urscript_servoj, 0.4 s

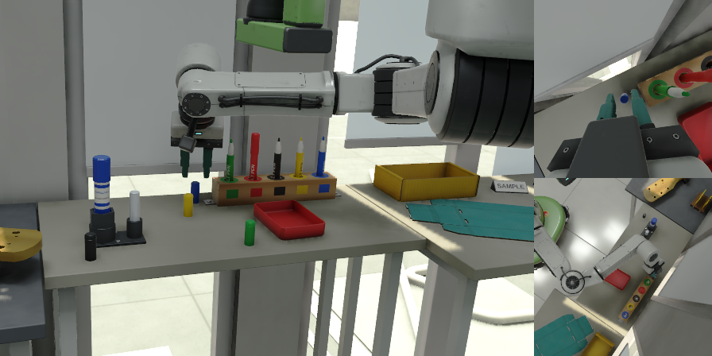R joints 35 80 -94 98 55 -86 88, 968 39 69, 38 -17 -91, -39 -92 0, 30. Torso joints 316. Camera -99 500 420, 83 -48 -30, -48 -87 7
servoj([0.6056, 1.3954, -1.6470, 1.7064, 0.9564, -1.5040, 1.5393])
rq_move(174)
set_torso([0.316])

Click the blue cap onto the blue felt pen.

servoj([0.6039, 1.3685, -1.6652, 1.6922, 0.9268, -1.4853, 1.5398])
